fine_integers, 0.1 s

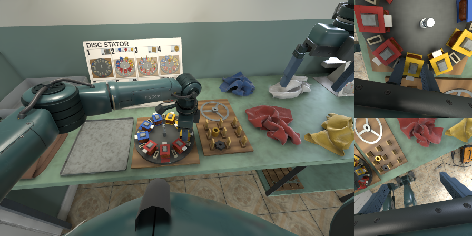R 390 -366 298, 0 0 -100, -25 -97 0, 110. L 465 -77 50, 0 0 -100, 98 -20 0, 33. Base. Camera 109 -9 507, 69 -7 -72, -11 -99 0
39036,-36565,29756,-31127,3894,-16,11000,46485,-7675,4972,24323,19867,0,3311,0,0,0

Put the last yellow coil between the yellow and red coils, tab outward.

39027,-36564,29759,-31128,3893,-16,11000,46485,-7675,4972,24321,19871,-4,4811,-14,-9,1
